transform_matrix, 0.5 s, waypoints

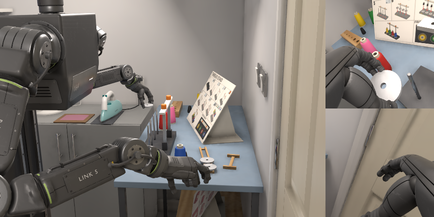R 410 -111 1034, 21 42 -88, 92 22 32, 68, tips 12 -1 105, 20 80 105, 5 80 105, -8 34 55, -18 33 50. L 162 730 1022, 26 -10 -96, -36 -93 0, 49, tips 12 -6 105, 20 -68 105, 5 -68 105, -9 -36 47, -18 -35 42. Base. Camera 465 -953 1449, -13 96 -25, 99 13 -3
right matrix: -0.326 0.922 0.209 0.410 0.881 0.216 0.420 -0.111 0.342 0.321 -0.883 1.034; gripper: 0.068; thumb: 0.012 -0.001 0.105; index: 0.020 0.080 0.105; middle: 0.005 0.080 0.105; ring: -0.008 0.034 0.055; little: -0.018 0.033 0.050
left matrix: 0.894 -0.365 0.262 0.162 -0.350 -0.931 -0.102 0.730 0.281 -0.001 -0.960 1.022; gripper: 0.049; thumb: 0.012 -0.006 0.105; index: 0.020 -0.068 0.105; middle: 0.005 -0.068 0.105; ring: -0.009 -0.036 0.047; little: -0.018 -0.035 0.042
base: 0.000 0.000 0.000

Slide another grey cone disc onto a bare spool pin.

right matrix: -0.326 0.922 0.209 0.410 0.881 0.216 0.420 -0.111 0.343 0.321 -0.883 1.034; middle: 0.005 0.081 0.105; little: -0.017 0.033 0.050
left matrix: 0.896 -0.360 0.261 0.175 -0.347 -0.933 -0.097 0.728 0.279 -0.004 -0.960 1.020; gripper: 0.034; thumb: 0.014 -0.015 0.105; index: 0.019 -0.064 0.105; middle: 0.005 -0.064 0.104; little: -0.018 -0.035 0.043
